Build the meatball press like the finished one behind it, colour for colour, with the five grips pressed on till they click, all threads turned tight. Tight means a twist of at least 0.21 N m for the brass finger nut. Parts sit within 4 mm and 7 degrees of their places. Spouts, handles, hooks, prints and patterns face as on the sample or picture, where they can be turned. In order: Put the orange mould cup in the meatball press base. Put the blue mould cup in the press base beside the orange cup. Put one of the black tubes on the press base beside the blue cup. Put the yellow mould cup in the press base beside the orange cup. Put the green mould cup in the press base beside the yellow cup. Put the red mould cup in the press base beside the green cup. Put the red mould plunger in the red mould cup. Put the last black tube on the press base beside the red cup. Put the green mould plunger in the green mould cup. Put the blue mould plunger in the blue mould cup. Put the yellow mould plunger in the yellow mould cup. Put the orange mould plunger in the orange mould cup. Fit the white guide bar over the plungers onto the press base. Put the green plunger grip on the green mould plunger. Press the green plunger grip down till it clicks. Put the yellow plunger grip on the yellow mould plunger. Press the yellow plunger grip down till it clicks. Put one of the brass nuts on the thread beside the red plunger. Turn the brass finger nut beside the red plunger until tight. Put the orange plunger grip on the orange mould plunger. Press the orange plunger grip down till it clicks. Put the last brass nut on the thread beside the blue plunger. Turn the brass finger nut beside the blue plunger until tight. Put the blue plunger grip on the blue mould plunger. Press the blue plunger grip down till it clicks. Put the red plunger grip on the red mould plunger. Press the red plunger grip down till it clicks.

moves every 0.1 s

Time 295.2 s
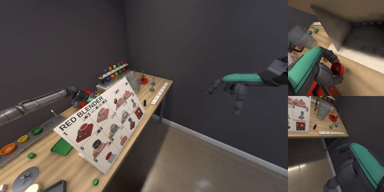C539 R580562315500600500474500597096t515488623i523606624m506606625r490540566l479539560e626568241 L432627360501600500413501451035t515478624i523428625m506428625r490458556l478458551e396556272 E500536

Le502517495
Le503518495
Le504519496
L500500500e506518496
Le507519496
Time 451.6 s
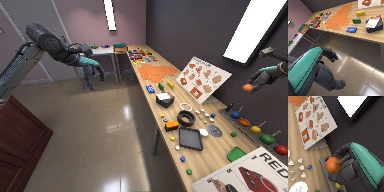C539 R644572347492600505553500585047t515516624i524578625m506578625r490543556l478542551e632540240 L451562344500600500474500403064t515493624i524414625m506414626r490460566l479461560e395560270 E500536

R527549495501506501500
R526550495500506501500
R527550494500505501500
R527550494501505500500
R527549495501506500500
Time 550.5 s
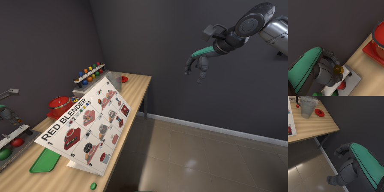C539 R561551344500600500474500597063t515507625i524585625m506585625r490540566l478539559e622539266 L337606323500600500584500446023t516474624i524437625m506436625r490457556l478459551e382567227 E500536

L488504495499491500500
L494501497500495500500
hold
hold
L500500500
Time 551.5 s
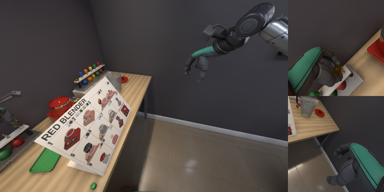C539 R561551344500600500474500597063t515507625i524585625m506585625r490540566l478539559e622539266 L335611323500600500588500452023t516474624i524437625m506436625r490457556l478459551e383567229 E500536

L501508500
hold
hold
L500499500t501486497i498507498m500508497
hold
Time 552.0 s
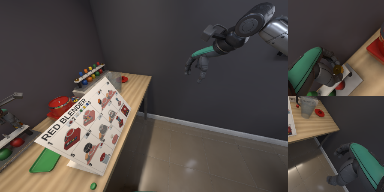C539 R561551344500600500474500597063t515507625i524585625m506585625r490540566l478539559e622539266 L335612323500600500588500452023t516474624i524437625m506436625r490457556l478459551e383568229 E500536

hold
L500500500
L500501500
L500503500
L500505500
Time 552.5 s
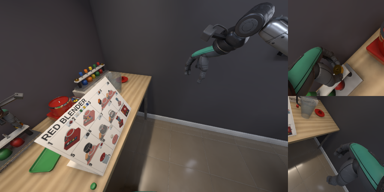C539 R561551344500600500474500597063t515507625i524585625m506585625r490540566l478539559e622539266 L335613323500600500588500452023t516475625i524437625m506436625r490457556l478459551e383568229 E500536

L500505500e499498500
L500505500
hold
hold
hold
L500502500t500486497i499506499m500506498
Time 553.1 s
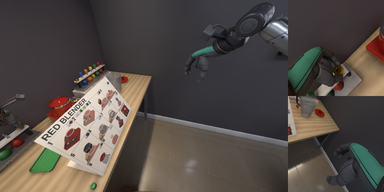C539 R561551344500600500474500597063t515507625i524585625m506585625r490540566l478539559e622539266 L335615323500600500588500452023t516475625i524437625m506436625r490457556l478459551e383568229 E500536

L500504500
L500505500t500487497m500506497
L499504500t500489498i499504499m500505498
Lt500491498i500503499m500503498
Lt500492498i500502499m500503499l500500501
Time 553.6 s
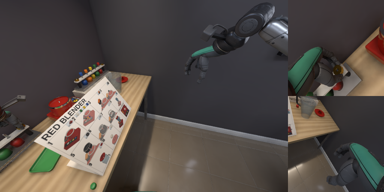C539 R561551344500600500474500597063t515507625i524585625m506585625r490540566l478539559e621539266 L335616323500600500588500452024t516475625i524437625m506436624r490457556l478459551e383568229 E500536

Lt500493498m500502499r500500501
Lt500491498m500504499r500500502l500500502
Lt500486497i499505499m500506498r500500501
L499502499500505500500t501481495i499506498m499507497l501500500
L499502499500515500500i499507498r500500499
L499502499499528500500m500507497l500500499
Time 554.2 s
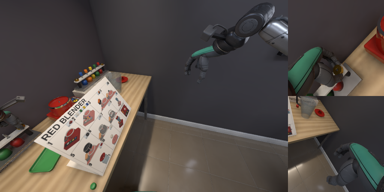C539 R561551344500600500474500597063t515507625i524585625m506585625r490540566l478539559e621539266 L335617323500600501586500448022t516475624i524438625m506437624r490457557l478459552e383568228 E500536

L499502499499540500500t499482496r500500499
L499502499500547500500
L499502499501549500500
L498502499501546500500
L498502500501540500500t497484496
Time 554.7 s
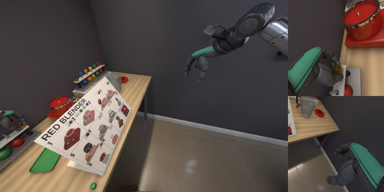C539 R561551344500600500474500597063t515507625i524585625m506585625r490540566l478539559e621539266 L335617323501600500525500403022t518474625i524438625m507436624r490457557l478459551e382566228 E500536

L499502500501534501500
L499502500501528501500t497485496i498506498m499507498r499499499
L498502500500522500500t497486496
L498502500500516500500t496486496m500506498
L498502500500510500500t498493499i500503499m500503499
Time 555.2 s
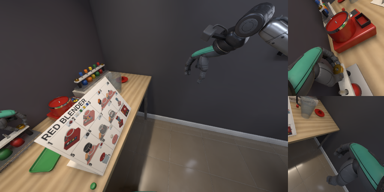C539 R561551344500600500474500597063t515507625i524585625m506585625r490540566l478539559e621539266 L335617323500600500481500402022t518474624i524437625m506436624r489457556l478459551e383565238 E500536

Lt499500500i501500500m501500500r501500500
L498502500500498500500t500501500i500499500m500499500
L499501500500493500500t500501500i500499500m500498500
L499500499499486500500t500501500i500498500m500498500
L499499499499479500500t500502500i500498500m500497500
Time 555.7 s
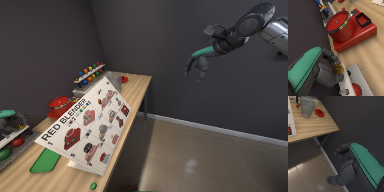C539 R561551344500600500474500597063t515507625i524585625m506585625r490540566l478539559e622539266 L335617323500600500483500401027t518476625i524435625m506435625r490457556l478459551e383565236 E500536

L499499499500470500500t499505500i499493500m500494500r499501502l501502502
L500499500500461500500t498504500i499492500r500503504l501502503
L501500500500454500500t498501500i499495500r500501504l501501505e501505478
L501499500500450500500i500499500m500498501r500501503l500501504e508519491
L500499500501447500500
